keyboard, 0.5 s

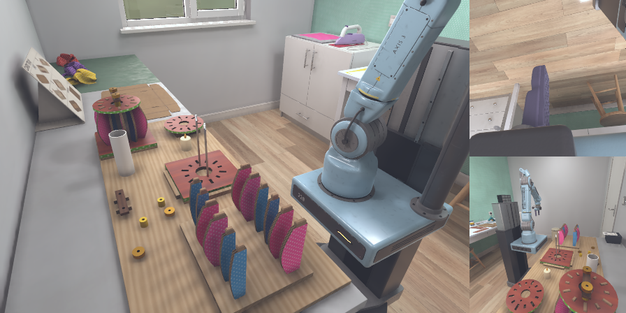R 565 314 384, 0 100 0, -45 0 89, 72. Base. Camera 540, 0 53 85, 100 0 0

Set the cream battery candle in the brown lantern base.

> a23 s9 i1 q1 l1
